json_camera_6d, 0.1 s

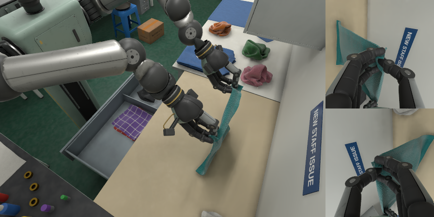R 143 72 503, 71 64 27, -49 18 85, 1, tips 0 -5 143, 23 -1 143, 0 14 148, -23 -2 142. L 247 -80 608, 69 68 26, 54 -24 -81, 1, tips 0 5 142, 23 2 142, 0 -14 147, -23 -4 144. Base. Camera 1592, -4 -59 -81
{"right": {"position": [0.143, 0.072, 0.503], "rotation": [-0.498, 0.743, -0.447, -0.492, 0.183, 0.851], "gripper": 0.001, "thumb": [0.000, -0.005, 0.143], "index": [0.023, -0.001, 0.143], "middle": [0.000, 0.014, 0.148], "ring": [-0.023, -0.002, 0.142]}, "left": {"position": [0.247, -0.080, 0.608], "rotation": [0.486, -0.695, 0.529, 0.540, -0.237, -0.808], "gripper": 0.001, "thumb": [0.000, 0.005, 0.142], "index": [0.023, 0.002, 0.142], "middle": [0.000, -0.014, 0.147], "ring": [-0.023, -0.004, 0.144]}, "base": [0.000, 0.000, 0.000]}

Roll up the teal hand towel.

{"right": {"position": [0.133, 0.074, 0.516], "rotation": [-0.498, 0.743, -0.447, -0.498, 0.177, 0.849], "gripper": 0.000, "thumb": [0.000, 0.013, 0.132], "index": [0.023, -0.004, 0.141], "middle": [0.000, -0.006, 0.141], "ring": [-0.023, -0.003, 0.141]}, "left": {"position": [0.237, -0.078, 0.621], "rotation": [0.486, -0.695, 0.530, 0.550, -0.228, -0.804], "gripper": 0.000, "thumb": [0.000, -0.010, 0.133], "index": [0.023, 0.003, 0.141], "middle": [0.000, 0.003, 0.141], "ring": [-0.023, 0.002, 0.141]}, "base": [0.000, 0.000, 0.000]}
